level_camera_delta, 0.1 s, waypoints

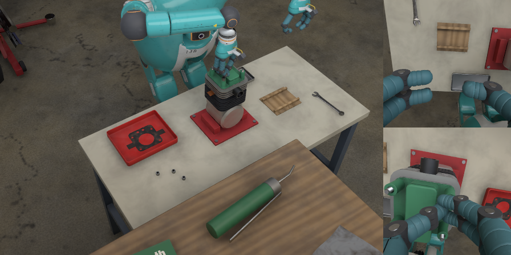R 114 1058 1199, 0 100 0, -70 0 -72, 0, tips 0 -7 144, 12 -3 143, -12 1 144. L 389 1023 1400, 0 100 -1, -84 0 -55, 32, tips 0 25 129, 12 -24 130, -12 -24 130. Base. Camera 1374, 0 75 66, 100 1 0

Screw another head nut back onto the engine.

R499491501500499500521t500484501i500521503m500517502 L501500501500500500501t500500500i500499500m500500500 B500500500
